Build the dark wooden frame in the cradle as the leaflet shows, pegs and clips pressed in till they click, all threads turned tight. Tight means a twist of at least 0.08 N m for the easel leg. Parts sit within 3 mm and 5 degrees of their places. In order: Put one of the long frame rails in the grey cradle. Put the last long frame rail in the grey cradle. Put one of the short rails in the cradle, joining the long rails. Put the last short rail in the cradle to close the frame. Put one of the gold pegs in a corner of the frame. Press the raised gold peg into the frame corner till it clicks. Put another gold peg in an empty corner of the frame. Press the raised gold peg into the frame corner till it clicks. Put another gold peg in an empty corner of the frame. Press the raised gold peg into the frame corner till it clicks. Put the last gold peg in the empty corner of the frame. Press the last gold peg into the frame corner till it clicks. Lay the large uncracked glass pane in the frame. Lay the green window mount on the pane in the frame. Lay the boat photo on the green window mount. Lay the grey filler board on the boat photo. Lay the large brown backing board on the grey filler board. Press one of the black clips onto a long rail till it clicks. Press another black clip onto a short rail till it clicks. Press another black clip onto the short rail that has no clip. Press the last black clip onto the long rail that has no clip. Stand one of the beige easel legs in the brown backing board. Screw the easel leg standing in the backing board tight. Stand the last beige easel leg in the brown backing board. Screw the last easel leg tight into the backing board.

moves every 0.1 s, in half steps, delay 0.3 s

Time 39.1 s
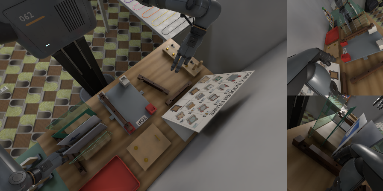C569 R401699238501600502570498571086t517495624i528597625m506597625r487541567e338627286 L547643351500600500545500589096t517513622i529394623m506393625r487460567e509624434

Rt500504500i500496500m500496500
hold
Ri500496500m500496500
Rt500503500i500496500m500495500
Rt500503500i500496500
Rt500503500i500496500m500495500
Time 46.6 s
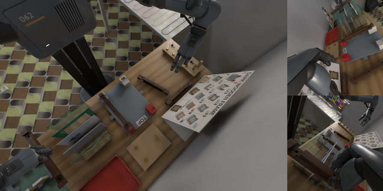C569 R409648246500600501570499571012t517529623i524558624m506558624r486542557e329612282 L547643351500600500546500589096t517513622i529394623m506393625r487460567e509625434

R582500574
R582502576
R582502576t504524492
R582504574
R582508574
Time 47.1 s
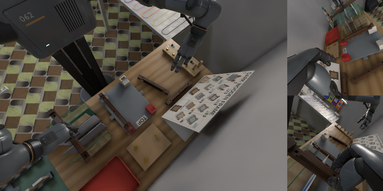C569 R431647266500600502571499570012t517529623i524558624m506558624r486542557e336615278 L547643351500600500545500589096t517513622i529394623m506393625r487460567e509625434

R580516574
R580524574
R580530572
R578532572500502498500e580544508
R578534572
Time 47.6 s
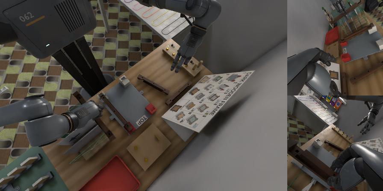C569 R453650287500600502571499570012t517529623i524558624m506557624r486542557e352622271 L547643351500600500545500589096t517513622i529394623m506393625r487460567e509625434

R578536570
R576542568
R574548568
R572550568
R570554566
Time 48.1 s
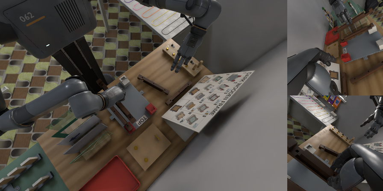C569 R474658306501600502572498569012t517529623i524558624m506557624r486542557e374632273 L547643351500600500545500589096t517513622i529394623m506393625r487460567e509625434

R562558556500502498500
R550558544
R528552524
R508540506
R500524500
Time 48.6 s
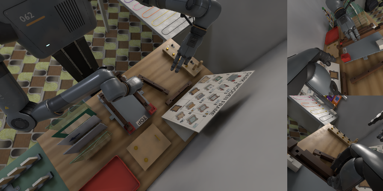C569 R493672324501600502573498569012t517529623i524558624m506557624r486542557e392638281 L547643351500600500545500589096t517513622i529394623m506393625r487460567e509625434

hold
hold
hold
R500504498496500502500
R500508498492498506500
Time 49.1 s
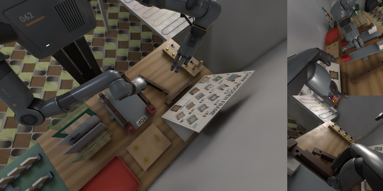C569 R496681327501600502573497568012t517529623i524558624m506557624r486542557e395640284 L547643351500600500546500589096t517513622i529394623m506393625r487460567e509625434

R502508500490498508500
R506508500490498508500
R504510498490498508500
R502510498492498506500
R500510500
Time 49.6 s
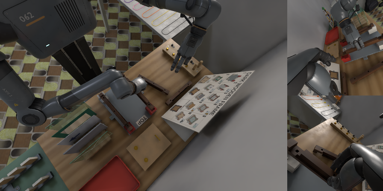C569 R496682326498600498572503569012t517529623i524558624m506557624r486542557e397640284 L547643351500600500546500589096t517513622i529394623m506393625r487460567e509625434

R500510500496498502500
R500508500
R502504500498500502500
hold
hold
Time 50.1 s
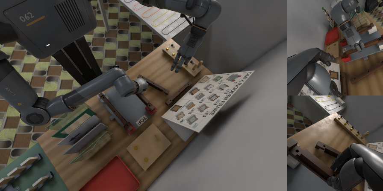C569 R497685326493599491571511570012t517529623i524558624m506557624r486542557e401639285 L547643351500600500545500589096t517513622i529394623m506393625r487460567e509625434

hold
R498500500
R498502500
R500504500
R502504498
R504504496
R504504494
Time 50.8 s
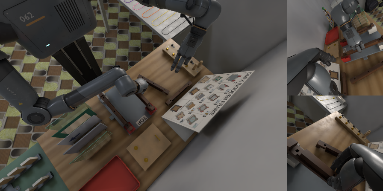C569 R497686326492599490571512570012t517529623i524558624m506557624r486542557e402639285 L547643351500600500545500589096t517513622i529394623m506393625r487460567e509625434

R504504494
R506504498
R506500502
R506502504
R504502502504500496500
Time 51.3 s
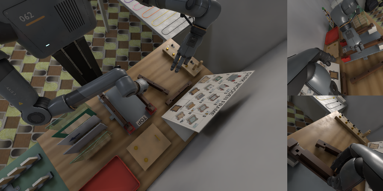C569 R498687325492599490570512570012t517529623i524558624m506557624r486542557e402638285 L547643351500600500545500589096t517513622i529394623m506393625r487460567e509625434

R500502500508500490500
R496500496512500486500
R492502494514500486500t502525491
R494500494510500490500
hold
